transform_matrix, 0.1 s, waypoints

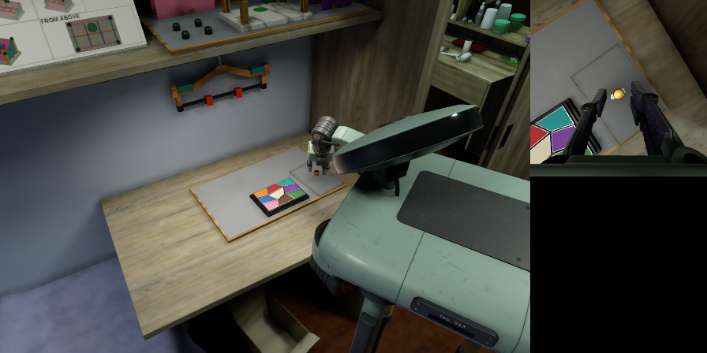R 500 -435 68, 22 -34 -91, -85 -53 0, 39. Base. Camera 41 593 943, 43 -64 -63, -84 -54 -2
matrix: 0.485 -0.847 0.217 0.500 -0.775 -0.532 -0.341 -0.435 0.404 -0.003 -0.915 0.068; gripper: 0.039
base: 0.000 0.000 0.000

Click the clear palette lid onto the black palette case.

matrix: 0.485 -0.847 0.218 0.502 -0.775 -0.531 -0.342 -0.439 0.406 -0.003 -0.914 0.055
